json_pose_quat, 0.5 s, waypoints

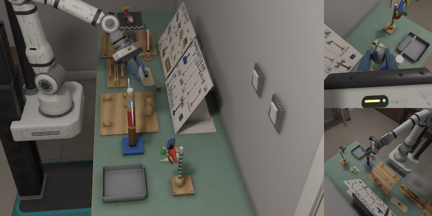R 448 -197 344, 48 -49 -73, -72 -69 0, 31. Base. Camera 392 -1467 1167, 9 78 -61, 99 -10 1
{"arm": {"position": [0.448, -0.197, 0.344], "rotation": [0.141, 0.856, -0.364, 0.339], "gripper": 0.031}, "base": [0.000, 0.000, 0.000]}

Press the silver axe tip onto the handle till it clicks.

{"arm": {"position": [0.406, -0.231, 0.330], "rotation": [0.145, 0.855, -0.362, 0.343], "gripper": 0.027}}
